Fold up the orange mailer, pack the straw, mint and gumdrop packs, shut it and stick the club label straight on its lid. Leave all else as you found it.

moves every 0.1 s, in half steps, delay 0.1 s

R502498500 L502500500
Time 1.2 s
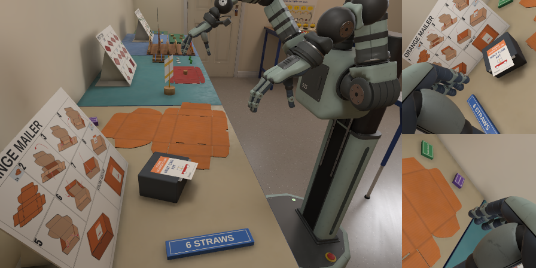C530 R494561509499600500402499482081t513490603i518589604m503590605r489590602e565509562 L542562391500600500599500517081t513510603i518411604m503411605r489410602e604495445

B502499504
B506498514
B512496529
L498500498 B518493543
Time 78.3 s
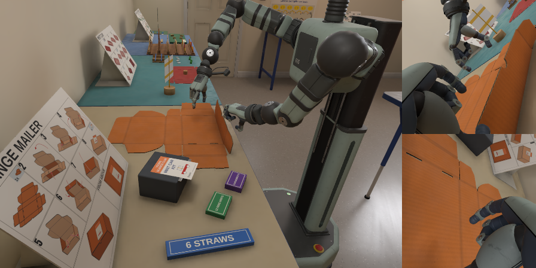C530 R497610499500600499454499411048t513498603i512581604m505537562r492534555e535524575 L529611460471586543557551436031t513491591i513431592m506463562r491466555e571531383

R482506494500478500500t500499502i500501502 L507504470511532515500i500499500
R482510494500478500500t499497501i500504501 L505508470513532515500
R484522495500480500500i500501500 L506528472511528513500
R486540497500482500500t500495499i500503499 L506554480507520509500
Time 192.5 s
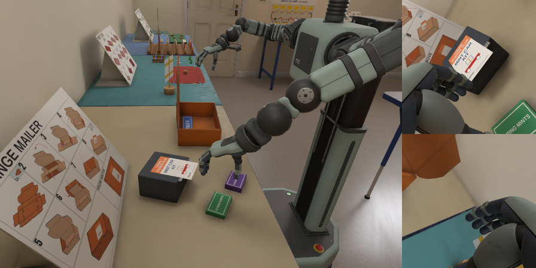C530 R504588562473595485417469454070t512498604i518580605m503581605r489581603e593555621 L515609378499600500594501467071t512502604i518419605m503419605r490419602e596521374

L505562492
hold
L502498502
hold
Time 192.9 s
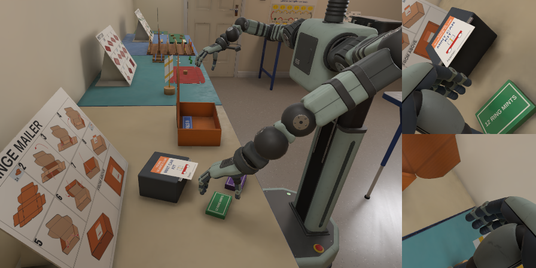C530 R504588562473595485417469454070t512498604i518580605m503581605r489581603e593556621 L515617377500600500594500466073t512504604i518417605m503418605r490417602e593525374

hold
hold
L500498502
L500498502
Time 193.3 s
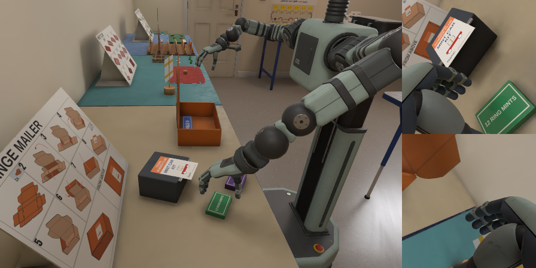C530 R504588562473595485417469454070t512498604i518580605m503581605r489581603e593555621 L515617377500600500594500466073t512504604i518417605m503418605r490417602e593525374

hold
hold
L501534506
L501568512500502500500t500497500i500502500m500502500r500502500
L501566508500502500500t500496501m500501500
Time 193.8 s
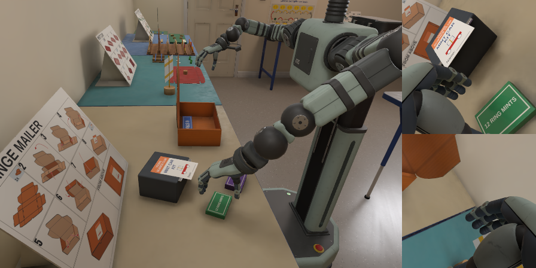C530 R504588563473595485417469454070t512498604i518580605m503581605r489581603e593555621 L515622379500600500594500466073t512504604i518417605m503418605r490417602e590529374

L500540502500502502500t500489501i500506501m501503500r500502500
L502516500t500498500i500501500m500501500
Lt500502499m500501500
L504500500t500505499
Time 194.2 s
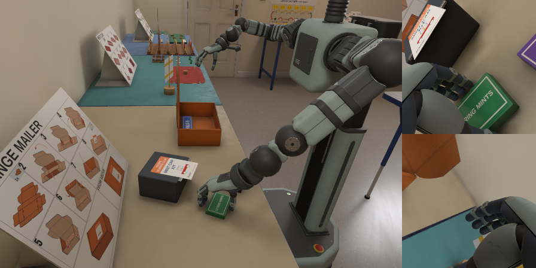C530 R504588562473595485417469454070t512498604i518580605m503581605r489581603e593556621 L515629379500600500594500465064t512497605i518421606m503420605r490420602e587532374

Lt501500500i500501500m500502500r500502500
Lt500495500i500505500m500505500r500505500
Lt500491500i500508500m500509500r500508500
Lt500489500i500510500m500511500r500510500
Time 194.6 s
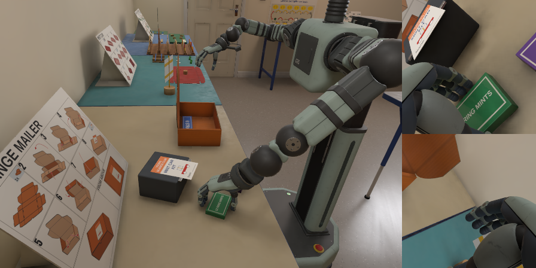C530 R504588563473595485417469454070t512498604i518580605m503581605r489581603e593555621 L514630379499600500594501465061t513497604i518424605m503423605r490423602e587532374

Lt500489500i500511500m500512500r500511500
Lt500496500i500505500m500505500r500505500
Lt500496500i500501500m500499500r499500500
Lt500487499i500504500m501500500r500501500
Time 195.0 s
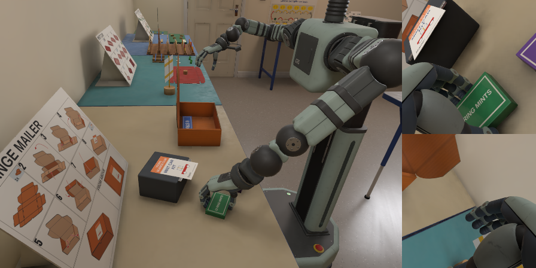C530 R504588563473595485417469454070t512498604i518580605m503581605r489581603e593555621 L515629379500600500594500465049t513492605i518431605m503430605r489431602e587532374

Lt501479497i500509499m500503499
Lt501478497i500510499m500505499
Li500512498m500507499
Lt500479496i499513498r500503500
L502492500
L502456500
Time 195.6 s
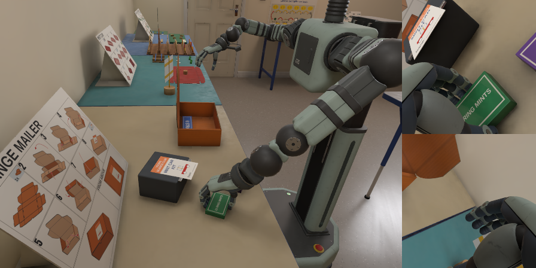C530 R504588563473595485417469454070t512498604i518580605m503581605r489581603e593555621 L515629379500600500594500465047t513490604i517431605m503431605r489431602e588532374

L500414502
L501392506500502500500
L501392514500504500500e534448507
L497406536500512500500e519454512
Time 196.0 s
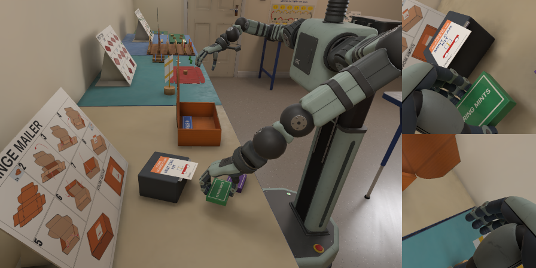C530 R504588562473595485417469454070t512498604i518580605m503581605r489581603e593556621 L515612379500600500593500464047t513490604i517431605m503431605r489431602e595521375

L493426562500522500500e503458516
L491456584500530500500
L490480597500536500500
L491494602500536500500
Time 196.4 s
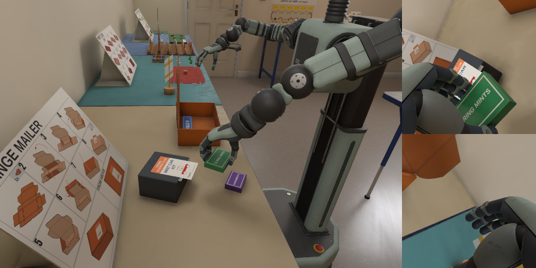C530 R504588562473595485417469454070t512498604i518580605m503581605r489581603e593555621 L513599394499600500586500449047t513490604i517431605m503431605r489431602e593513378

L491498604500536500500
L491498604500538500500
L491500602500538500500
L489500601502536500500
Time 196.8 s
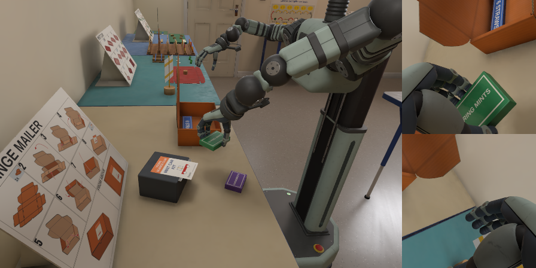C530 R504588563473595485417469454070t512498604i518580605m503581605r489581603e593555621 L511599416500600499568500427047t513490604i517431605m503431605r489431602e582510385

L489498601502536500500e443498535
L491498602500536502500e442500539
L491498602500536502500
L491500602502536500500
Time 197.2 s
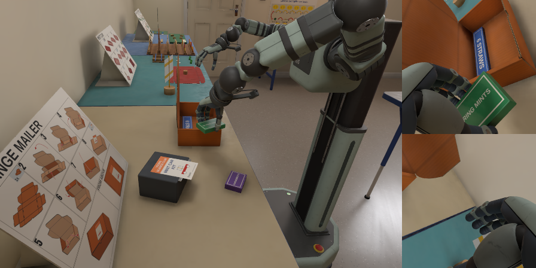C530 R504588563473595485417469454070t512498604i518580605m503581605r489581603e593555621 L509599438500600500546500411047t513490604i517431605m503431605r489431602e570509394

L489500601502536500500
L489498601500536500500
L492504596500534502500
L493528580500530502500
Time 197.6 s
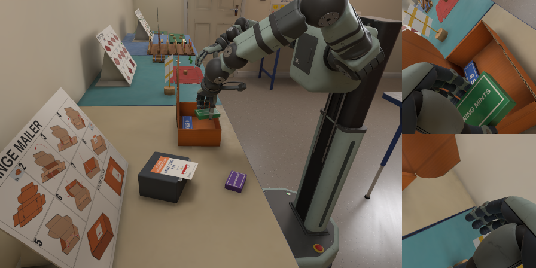C530 R504588563473595485417469454070t512498604i518580605m503581605r489581603e593555621 L507599461500600500520500402047t513490604i517431605m503431605r489431602e558510408

L495548558502522500500
L499538530
hold
L502498498500500502500t499479496i501512499r501503499
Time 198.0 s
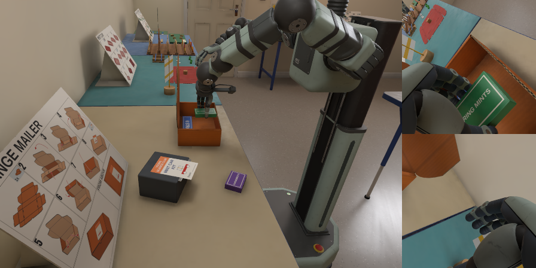C530 R504588563473595485417469454070t512498604i518580605m503581605r489581603e593555621 L506607472500600500507500400047t513490604i517431605m503431605r489431602e551515414

hold
L502498498
hold
hold
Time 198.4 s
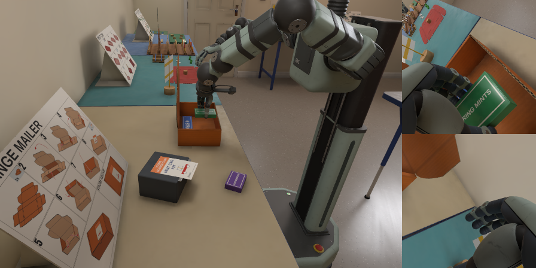C530 R504588563473595485417469454070t512498604i518580605m503581605r489581603e593555621 L506607472500600500507500400047t512490604i518431605m503431605r490430602e551515415

L502498496
L505498494
hold
hold
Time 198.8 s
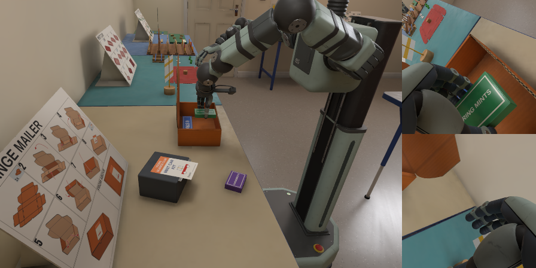C530 R504588563473595485417469454070t512498604i518580605m503581605r489581603e593555621 L506607471500600500507500400047t512490604i518431605m503431605r490430602e552515414

Lt502479497
hold
L502518498
L500552498
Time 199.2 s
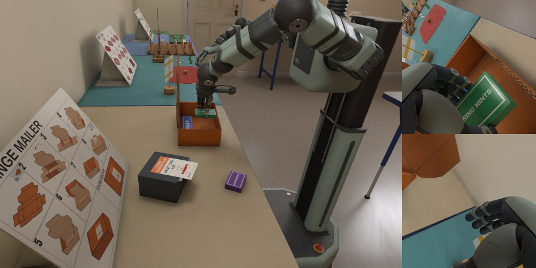C530 R504588563473595485417469454070t512498604i518580605m503581605r489581603e593555621 L506608471500600500507500400047t512490604i518431605m503431605r490430602e551515414

L500576498
L498582496
L500570498e482556504
L502552498
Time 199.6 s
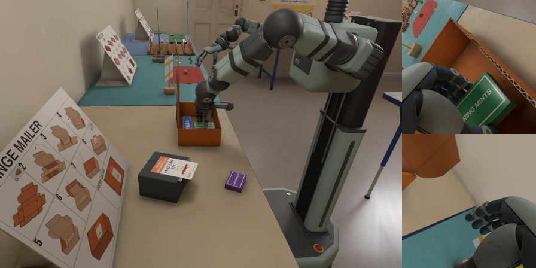C530 R504588563473595485417469454070t512498604i518580605m503581605r489581603e593555621 L505625471500600500506500400047t513490604i518431605m503431605r490431602e546527416

L504530498t500489499i499506500m500503500r500501500
Lt500500499i500501500m500501500r500501500
L502500498t500501500i500499500m500499500r500499500
hold
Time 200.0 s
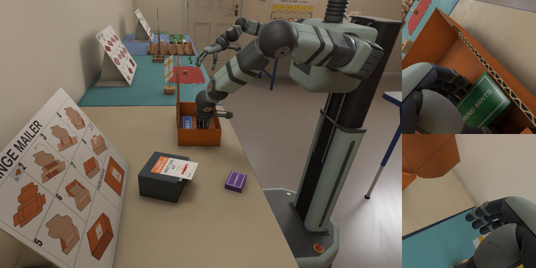C530 R504588563473595485417469454070t512498604i518580605m503581605r489581603e593556621 L506629471500600500506500400050t512493604i518430605m503430605r490430602e545530416

Lt500500501i500499500m500498500r500498500
Li500499500r500498500
Lt500504500i500495500m500495500r500495500
Lm500496500r500496500
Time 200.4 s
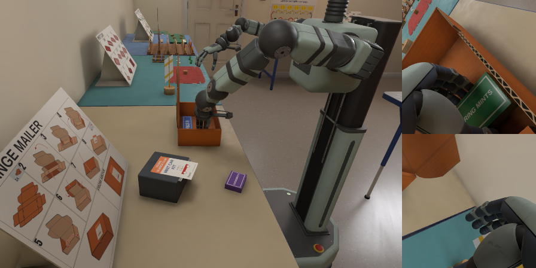C530 R504588563473595485417469454070t512498604i518580605m503581605r489581603e593556621 L505629471500600500506500400053t512494605i518428605m503427605r490427602e545530416

Li500497500m500498500
Lt500501500
L502482498t500501500i499499500m500499500r500499500
L502454500
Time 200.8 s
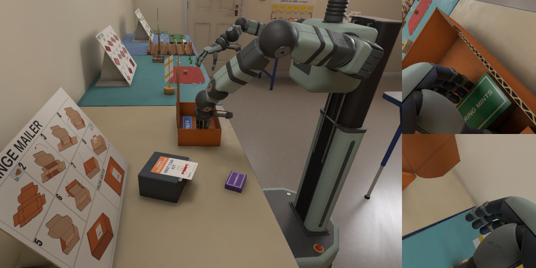C530 R504588563473595485417469454070t512498604i518580605m503581605r489581603e593556621 L506627471500600500507500400059t512497605i518425605m503425605r490425602e546529416

L502426500
L504410498
L507406489500496500500t500501500m500499500r500499500
L513412471500486500500
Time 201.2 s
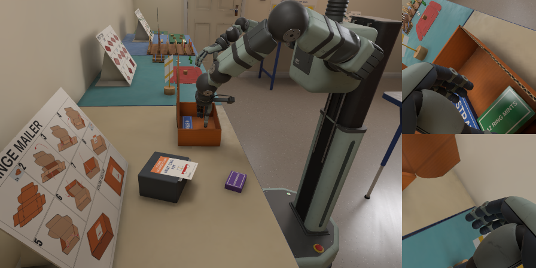C530 R504588563473595485417469454070t512498604i518580605m503581605r489581603e593556621 L506610470499600500508500400061t512497605i517424605m503424605r490424602e551516414

L518434449500478500500i500499500m500499500r500499500
L526464432500470500500m500499500e551474440
L528488426500466498500t500501500i500498500m500499500r500498500
L529496424500464498500m500499500
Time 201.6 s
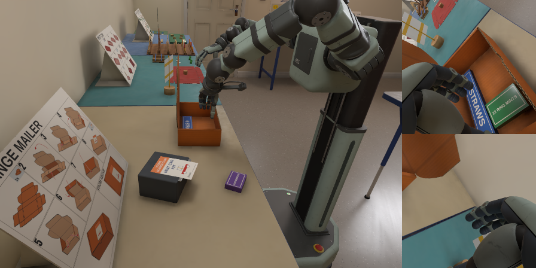C530 R504588563473595485417469454070t512498604i518580605m503581605r489581603e593555621 L510601457500600500529500404062t512498605i517423605m503423605r490423602e562509402

L529500424500464500500t500502500m500498500
L531500424500464500500m500499500
L530500426500464500500i500499500m500499500r500499500
L531500424500466500500m500499500
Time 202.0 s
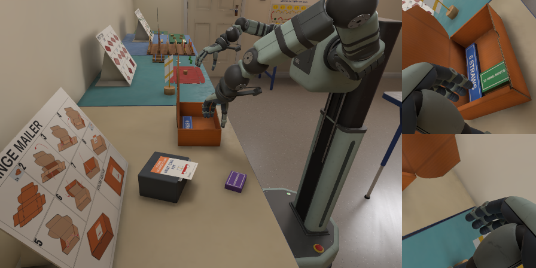C530 R504588563473595485417469454070t512498604i518580605m503581605r489581603e593555621 L516601441500600500554500416066t512500605i517422605m503422605r490421602e575508390

L529500424500466500500t500501500i500498500r500498500
L528500426500464500500m500499500
L530500426500464500500t500501500m500498500
L530500426500464498500
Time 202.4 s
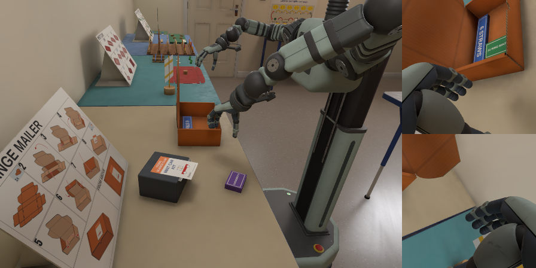C530 R504588563473595485417469454070t512498604i518580605m503581605r489581603e593555621 L522601425499600500574501433068t512501605i517420606m503420605r490420602e589510382

L528500426500466498500t500501500i500499500r500499500
L528500426498466500500e564520475
L528510428498466500500t500502500i500499500m500499500r500498500
L528526430500466500500i500499500r500499500
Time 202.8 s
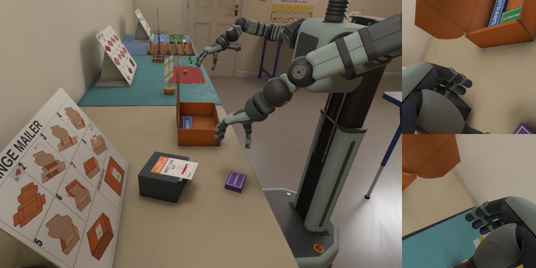C530 R504588563473595485417469454070t512498604i518580605m503581605r489581603e593555621 L527602409500600500589501454071t512502605i517419605m503419605r490418602e603514376

L523552444500472500500e511516491
L513580471500484500500
L505574488
L504540496
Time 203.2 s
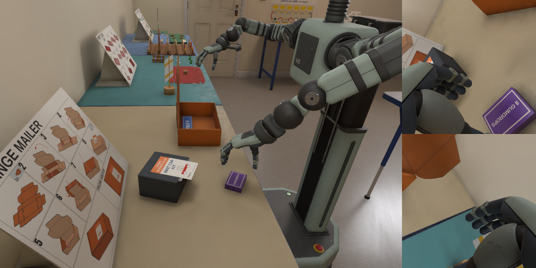C530 R504588563473595485417469454070t512498604i518580605m503581605r489581603e593555621 L530616401500600501594500467072t512504604i517418605m503419605r490418602e603521373

L502506500498500500500
hold
hold
hold
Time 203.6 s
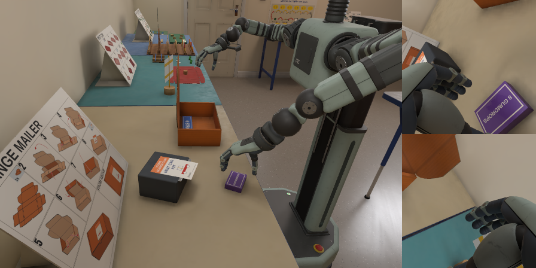C530 R504588563473595485417469454070t512498604i518580605m503581605r489581603e593555621 L530616401500600500594500467072t512504604i517418605m503419605r490418602e602522373

hold
hold
L502498502
L502498504
hold
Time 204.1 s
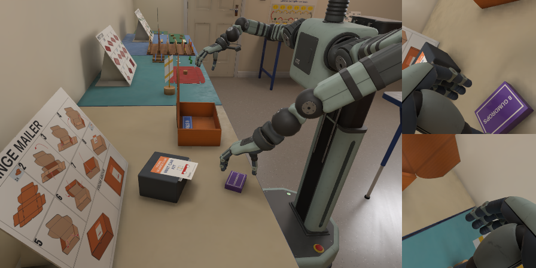C530 R504588562473595485417469454070t512498604i518580605m503581605r489581603e593555621 L530616401500600500594500467072t512504604i517418605m503419605r490418602e602521373

hold
hold
L498538504500504500500t501499500
L495570508500506500500t501498500i500501500m500502500r500502500
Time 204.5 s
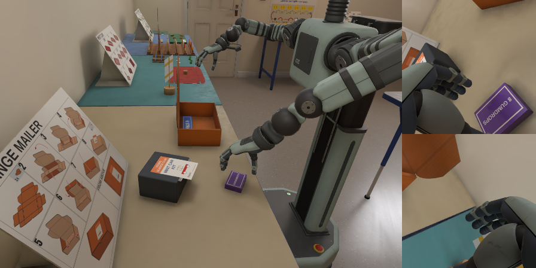C530 R504588563473595485417469454070t512498604i518580605m503581605r489581603e593555621 L529619402500600500594500466072t512503605i517418605m503419605r490418602e600524373

L498566504500504500500m500501500r500503500
L500540500t500492501i500504501m500503500
L502518500t500498500i500502500m500502500
Lt500495500i500502500
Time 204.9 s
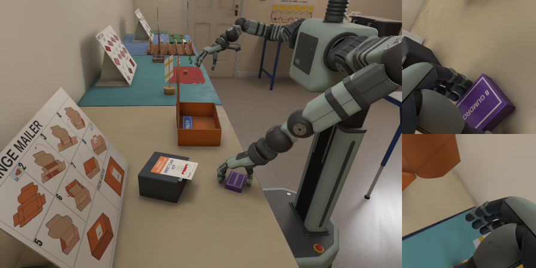C530 R504588562473595485417469454070t512498604i518580605m503581605r489581603e593555621 L529629403500600500593500464064t513498605i517421606m503421605r490421602e595530372

Lt500489500i500506500m500503500
Lt501482499i500510500m500506500r500505500
Lt501481499i500510500m500508500r500507500
Lt501482497i500510499m500508499r500508500
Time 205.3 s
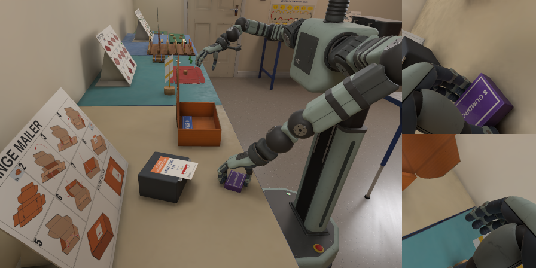C530 R504588563473595485417469454070t512498604i518580605m503581605r489581603e593555621 L529629403500600500593500464047t513487605i517428606m503426605r490425602e595530372

Lt501484497i500513499m500509499r500509500
L502494498t501483496i500514498m500509499
L502456500t501482496r500502500
L502414502t500481496r500502500
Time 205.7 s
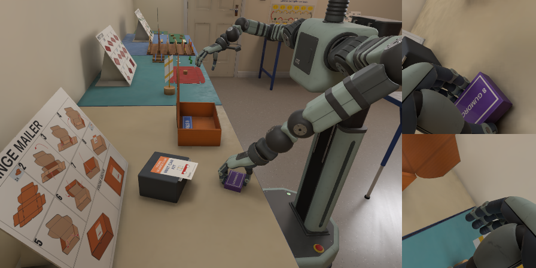C530 R504588562473595485417469454070t512498604i518580605m503581605r489581603e593555621 L529626403500600500593500464044t514488604i518431605m503430605r490430602e597528372

L501394506500502502500t500480496i500511499
L499394512500504500500e533438517
L493406534500512500500
L485426557500522500500
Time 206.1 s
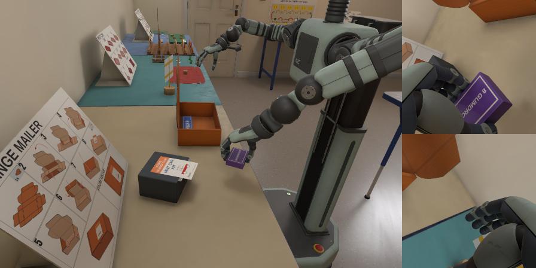C530 R504588563473595485417469454070t512498604i518580605m503581605r489581603e593555621 L528604406499600500592501460044t514487604i518431605m503430605r490430602e604515375

L477454578500530500500
L474480594500534500500
L473494600500536500500
L473498602500536500500
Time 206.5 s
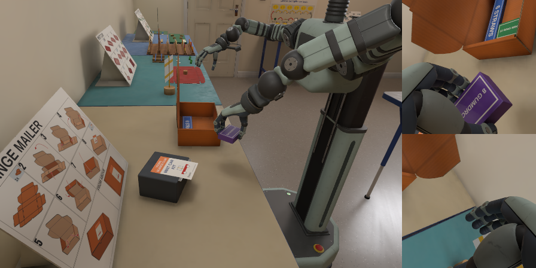C530 R504588563473595485417469454070t512498604i518580605m503581605r489581603e593555621 L523599425500600500579500439044t514487604i518431605m503430605r490430602e591508382

L473500602502536500500
L473498600502536502500
L475498600502536502500
L475498600500536502500
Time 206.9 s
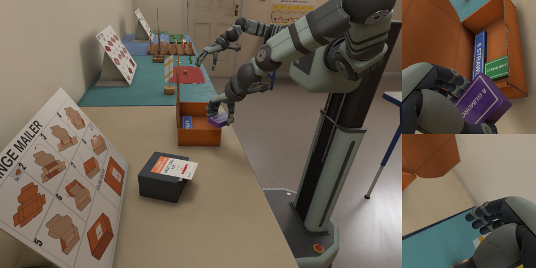C530 R504588563473595485417469454070t512498604i518580605m503581605r489581603e593555621 L517599447500600500560500420044t514487604i518431605m503430605r490430602e574505394

L473500600500536500500e428506562
L473500600500536500500e432512562
L473500600502536500500
L475498600502536502500
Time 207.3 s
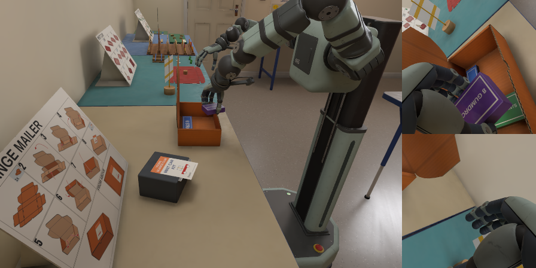C530 R504588563473595485417469454070t512498604i518580605m503581605r489581603e593555621 L511599469500600500536500407044t514487604i518431605m503430605r490430602e559507408

L475498600500536502500t499480496m501506499
L476504594500534500500
L479528576502528500500
L485548555502520502500
